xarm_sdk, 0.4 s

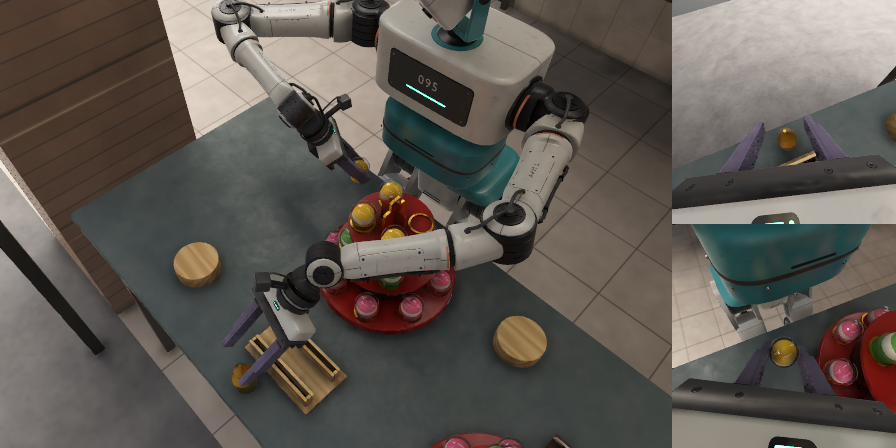R 230 -94 869, -46 32 -83, 57 82 1, 48. L 750 69 899, 66 -21 -72, -31 -95 0, 70. Base. Camera 914 458 1832, -44 -40 -80, -68 73 0
right.set_servo_cartesian([230.2, -93.8, 868.9, 179.6, -34.1, 145.7])
right.set_gripper_position(321)
left.set_servo_cartesian([750.0, 69.2, 899.0, -179.8, -43.7, -18.3])
left.set_gripper_position(467)
base.move(0.0, 0.0, 0.0)

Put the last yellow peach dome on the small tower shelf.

right.set_servo_cartesian([220.6, -7.8, 945.7, 180.1, -32.8, 141.7])
right.set_gripper_position(302)
left.set_servo_cartesian([750.1, 69.5, 898.9, -179.8, -43.7, -18.3])
base.move(-0.2, 0.0, 0.0)
